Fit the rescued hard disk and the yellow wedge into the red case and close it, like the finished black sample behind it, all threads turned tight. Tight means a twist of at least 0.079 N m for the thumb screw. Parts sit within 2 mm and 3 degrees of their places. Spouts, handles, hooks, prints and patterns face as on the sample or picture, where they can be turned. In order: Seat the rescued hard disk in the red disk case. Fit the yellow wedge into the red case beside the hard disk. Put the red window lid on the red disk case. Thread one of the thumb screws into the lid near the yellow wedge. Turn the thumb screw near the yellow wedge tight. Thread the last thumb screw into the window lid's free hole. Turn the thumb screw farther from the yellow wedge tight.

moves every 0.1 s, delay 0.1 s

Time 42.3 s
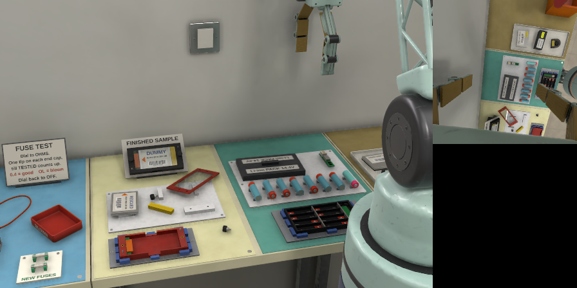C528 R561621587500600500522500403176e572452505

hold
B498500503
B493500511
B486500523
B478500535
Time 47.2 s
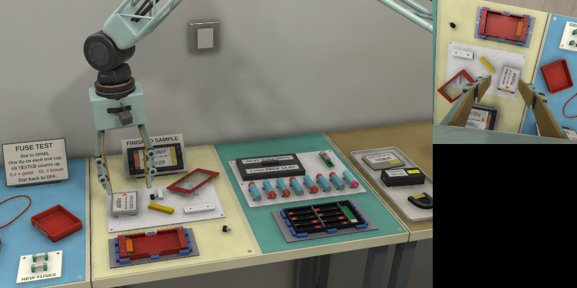C528 R440676524503600500402503480085e524519490

R492504500501506503500
hold
hold
hold
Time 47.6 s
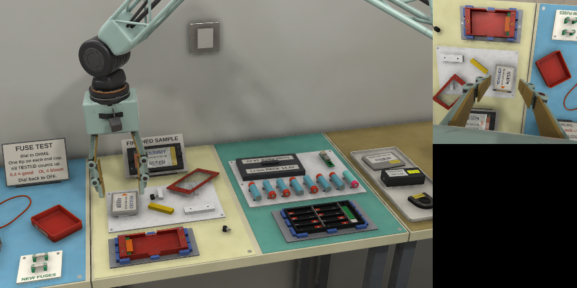C528 R437677523501600500401501485085e523520490

hold
hold
hold
R501503501
R501506501
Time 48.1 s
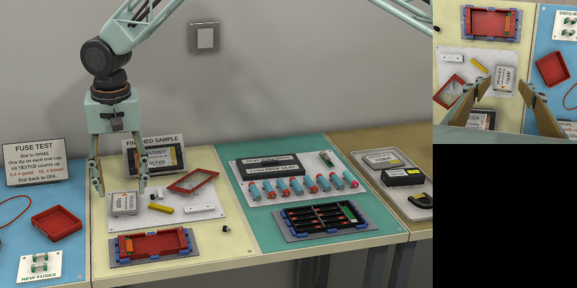C528 R438677524500600500401500485085e523519490

R501511501
R501513501
R501513502499500501500
R502511501
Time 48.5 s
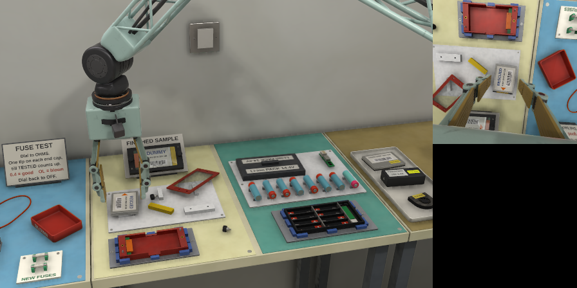C528 R438683524500600500401500485085e522522491

R502507501
R500504500
hold
hold
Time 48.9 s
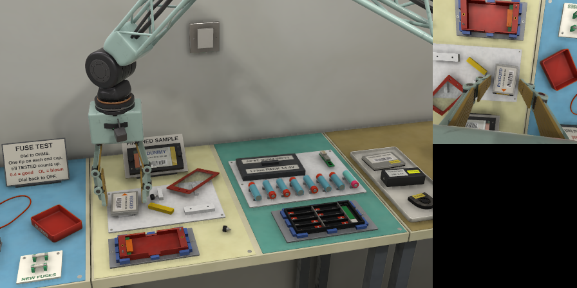C528 R438685524500600499401500485085e522523492

R500499500501500500476
hold
R500500499
hold
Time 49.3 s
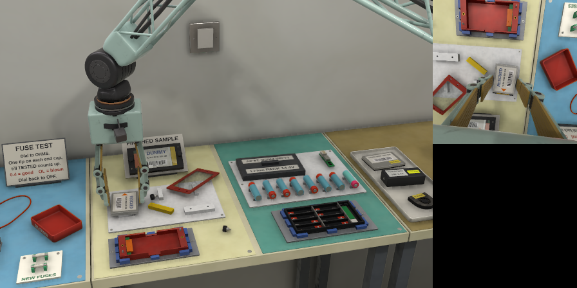C528 R438684524500600500401500485067e522523491

hold
hold
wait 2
R500496500
R501492499499499500500
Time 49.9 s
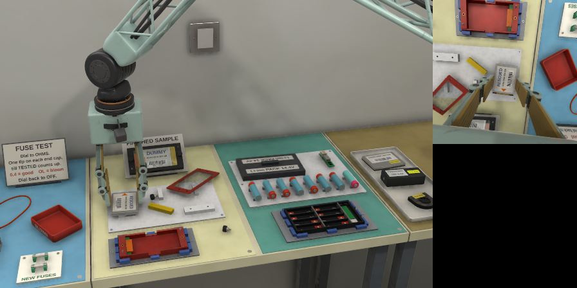C528 R438684524500600500401500485065e522523491

R504487494499493500500
R507485488500485500500
R511486478500475499500
R515490471500467499500
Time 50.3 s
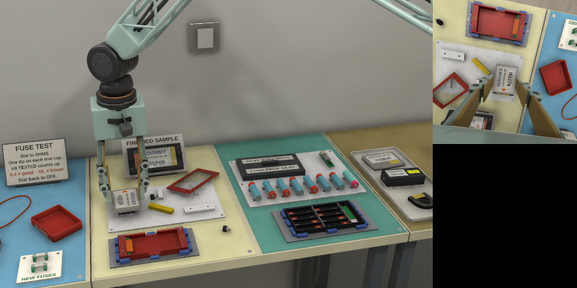C528 R440679521499600500405499470065e524518490

R518497466500461499500
R520499463499458499500
R520500462499456499500
R520500462499456499500
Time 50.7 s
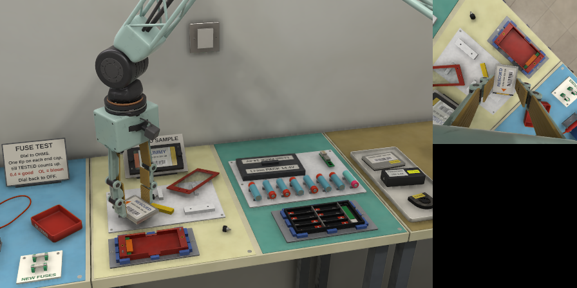C528 R448678506499600500437499422065e527509482

R520501462499456499500
R520501463499457499500
R517504468499462499500
R513504475499470499500
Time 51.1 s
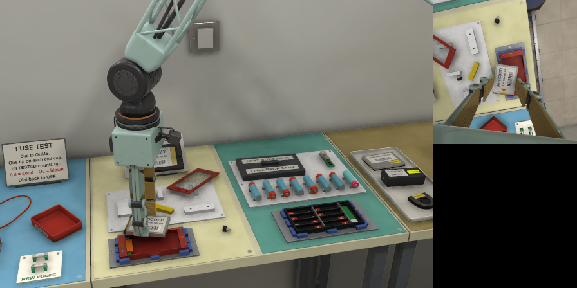C528 R457678491499600500497500400065e529502473

R509505484499480499500
R505505492499490499500
R502503497499496500500
hold
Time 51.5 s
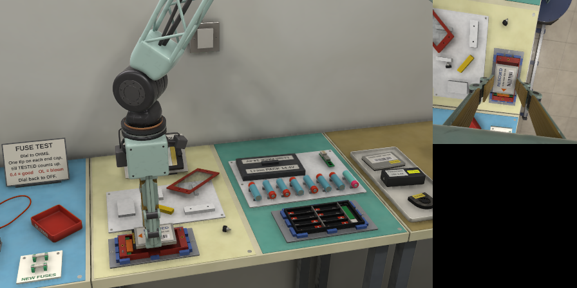C528 R461680485500600499522499402065e529500469

hold
R500500500
hold
hold
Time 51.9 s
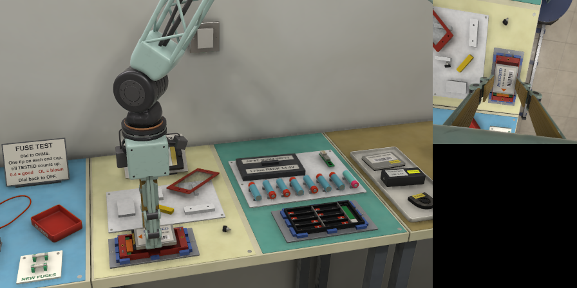C528 R461681485499600499522499403065e529501469

hold
R500501500
R500502499
R499504499
R499505499501500499500
R500505500
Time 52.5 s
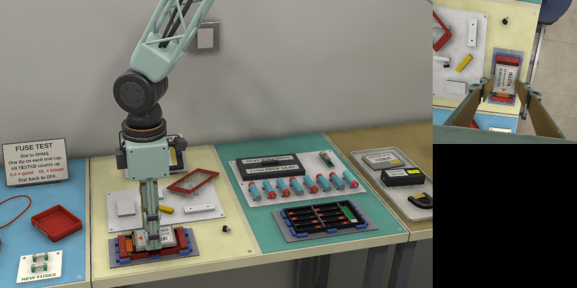C528 R461682484500600499522499403065e528501469

R500504500500500500510
R500502500500500501507
hold
hold
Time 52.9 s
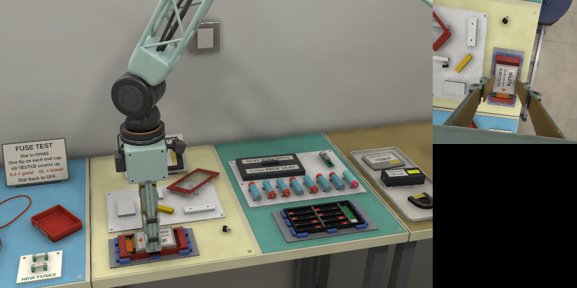C528 R460683484500600499522499403067e527503469

R501499500
R500495500
R500492500
R500491500
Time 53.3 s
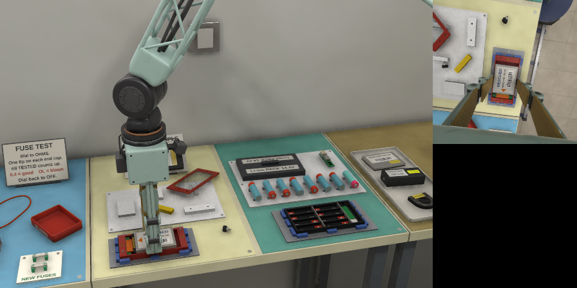C528 R460683484500600500522500403072e527502469

R500492500
hold
hold
R500500500
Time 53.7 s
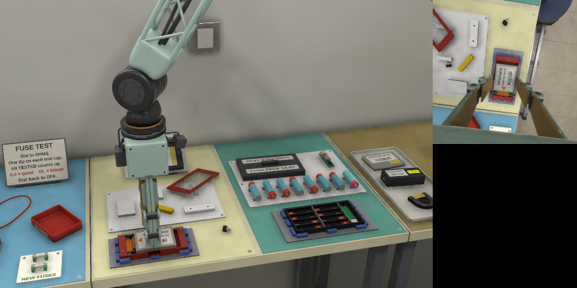C528 R460679484500600500522500403072e529500468

R500500500500500500460
R500500500500500500460
R500500500500500500460
R500500500500500500460
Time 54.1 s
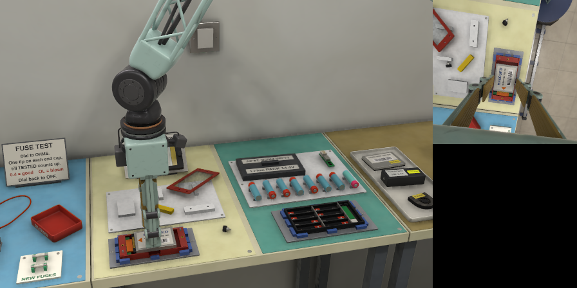C528 R460680484500600500522500403061e529500468

R500500500500500500460
R500500500500500500461
hold
hold
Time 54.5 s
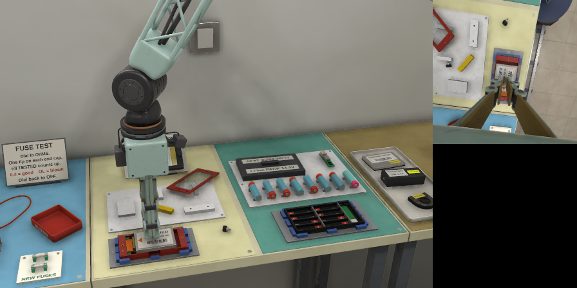C528 R460679484500600500522500403003e529500468

hold
R500502500
R500504500
R501508500
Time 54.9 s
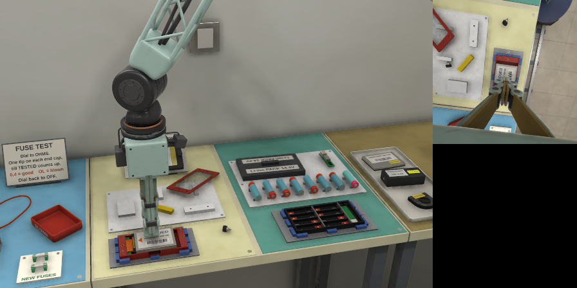C528 R461680484500600500522500403000e529500468

R501511500
R502513500
R501513500
R502514500
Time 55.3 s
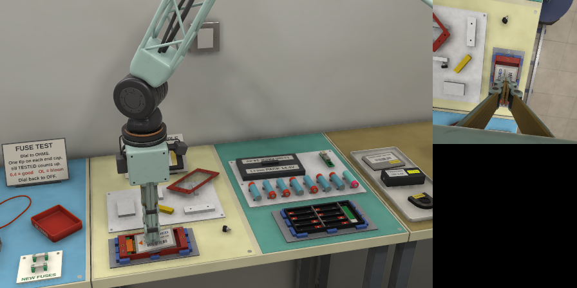C528 R461684484500600500522500403000e527503469

R502518500
R502517500
R502517500500500500500
hold
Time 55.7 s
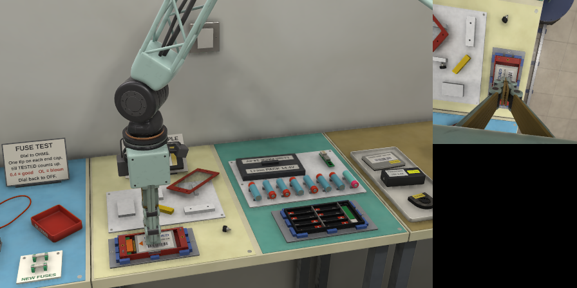C528 R461685484500600500522500403000e526504469

hold
hold
hold
hold
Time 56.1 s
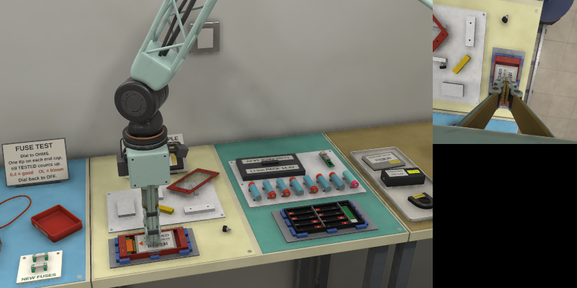C528 R461685484500600500522500403000e526504469

R502512500
R502506500500500499500
R504499501500500495500
R507492502500499490500
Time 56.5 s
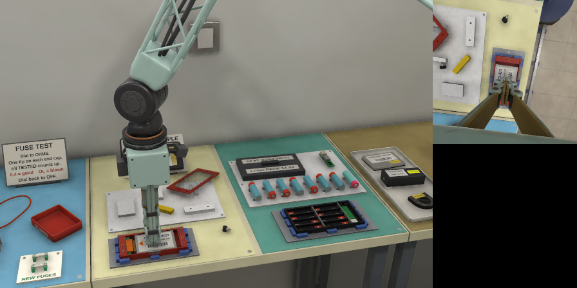C528 R461685484501600500522500403000e526504469

R511490503501499484500
R515493503502499478500
R517498504504499474500
R517499505507499472500
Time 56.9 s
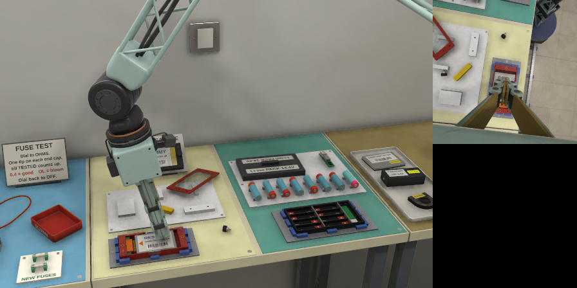C528 R466682486525597502523496403000e523509468

R517500504508500473500
R514503502509500476500
R510507502507500483500
R506509500504499490500
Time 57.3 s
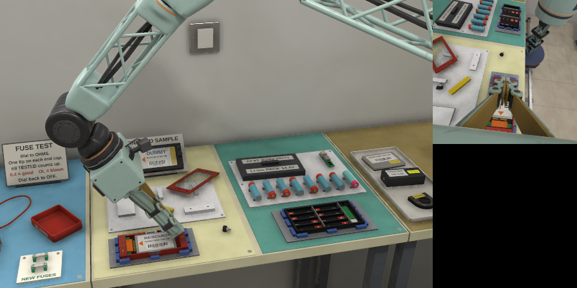C528 R473682487555583511522499402000e511529464

R502508500
R499505500501500499500
R497504500
R494504499
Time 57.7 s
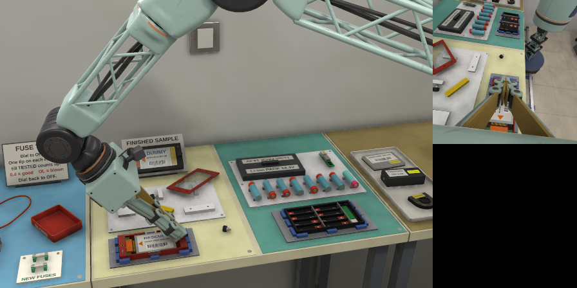C528 R473684487560579513522500403000e508537462

R491504498
R490504498
R492504499
R492504499
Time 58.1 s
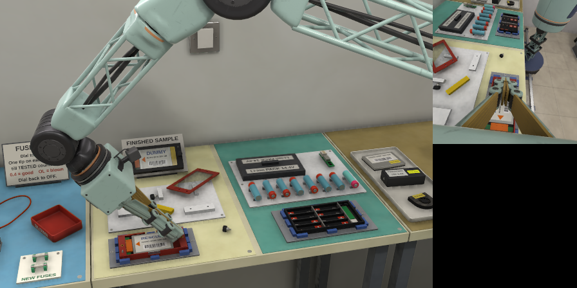C528 R472684487562578514522500402000e507540462

R492504499
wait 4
R493502499
R495500500
R497494501
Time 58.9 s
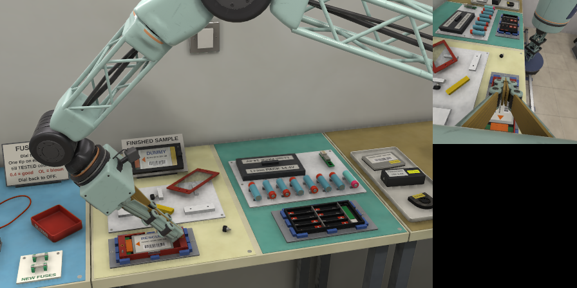C528 R472684487562577514522500402000e506541461

R498487504500501505500
R498482511500505508500
R497483521500510513529
R493490531500515519500
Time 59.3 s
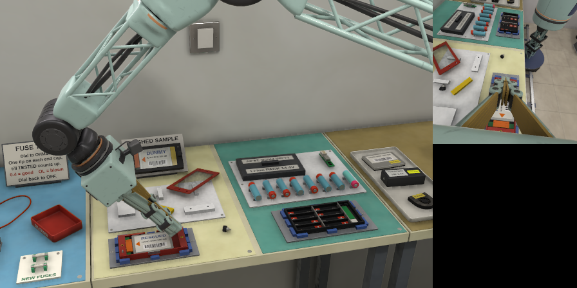C528 R471680489557581513520501402000e509533463

R490494538501520524500
R488499542501523526500
R487501543502524527500
R488502539503523524500
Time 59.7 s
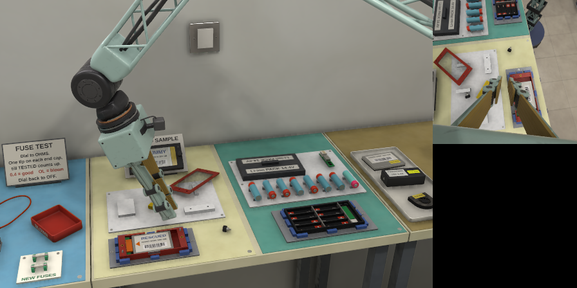C528 R467678504532595502492505400028e521516478

R490501533503520521500
R492501524502514515500
R496501515502509510500
R498500507
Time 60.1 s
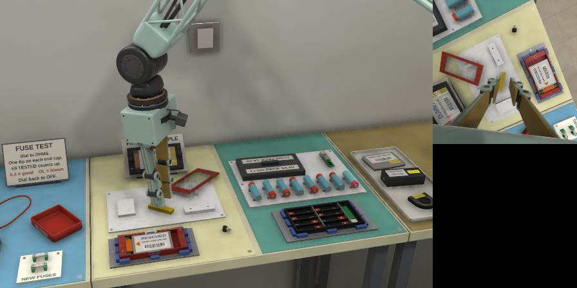C528 R463679517505600499463501407029e531506489

hold
hold
R500501499500500500500
hold
